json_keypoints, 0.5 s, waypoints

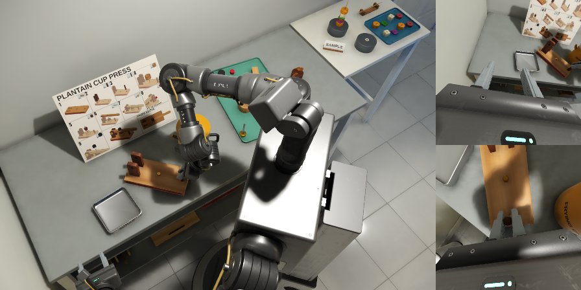R 386 -163 70, 49 7 -87, 13 -99 0, 15. L 511 270 233, 62 -61 -50, -71 -71 -1, 54. Base. Camera 119 506 1435, 10 -52 -85, -96 -27 5
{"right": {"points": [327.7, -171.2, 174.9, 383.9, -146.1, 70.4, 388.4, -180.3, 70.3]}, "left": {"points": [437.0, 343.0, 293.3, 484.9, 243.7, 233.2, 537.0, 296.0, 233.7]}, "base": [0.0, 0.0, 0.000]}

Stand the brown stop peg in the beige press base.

{"right": {"points": [328.1, -171.7, 157.8, 384.6, -153.9, 52.9, 387.3, -174.0, 52.9]}, "left": {"points": [438.0, 342.0, 293.0, 485.8, 242.8, 232.7, 537.9, 295.0, 233.2]}}
